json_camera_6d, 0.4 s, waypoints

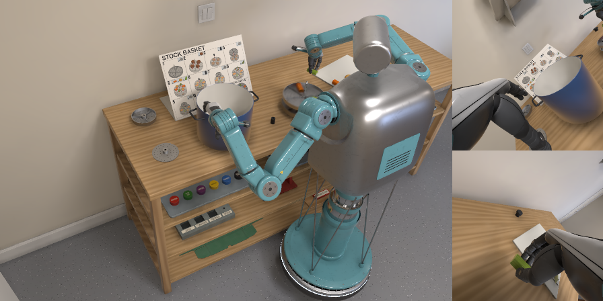R 426 -401 2092, -3 71 71, 57 -57 59, 17, tips 16 28 124, 21 61 125, 4 60 125. L -49 -103 1573, -15 44 89, 30 87 -38, 96, tips 15 12 123, 21 -106 124, 4 -106 125. Base. Camera 2128, 3 -71 -70
{"right": {"position": [0.426, -0.401, 2.092], "rotation": [-0.822, -0.420, 0.385, 0.569, -0.568, 0.594], "gripper": 0.017, "thumb": [0.016, 0.028, 0.124], "index": [0.021, 0.061, 0.125], "middle": [0.004, 0.060, 0.125]}, "left": {"position": [-0.049, -0.103, 1.573], "rotation": [0.941, -0.215, 0.261, 0.305, 0.873, -0.380], "gripper": 0.096, "thumb": [0.015, 0.012, 0.123], "index": [0.021, -0.106, 0.124], "middle": [0.004, -0.106, 0.125]}, "base": [0.000, 0.000, 0.000]}

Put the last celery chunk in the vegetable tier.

{"right": {"position": [0.324, -0.340, 1.993], "rotation": [-0.923, -0.294, 0.246, 0.382, -0.643, 0.664], "gripper": 0.003, "thumb": [0.016, 0.039, 0.122], "index": [0.021, 0.054, 0.123], "middle": [0.004, 0.056, 0.124]}, "left": {"position": [-0.049, -0.103, 1.573], "rotation": [0.941, -0.215, 0.260, 0.305, 0.874, -0.379], "gripper": 0.096, "thumb": [0.015, 0.012, 0.123], "index": [0.021, -0.106, 0.124], "middle": [0.004, -0.106, 0.125]}, "base": [0.000, 0.000, 0.000]}
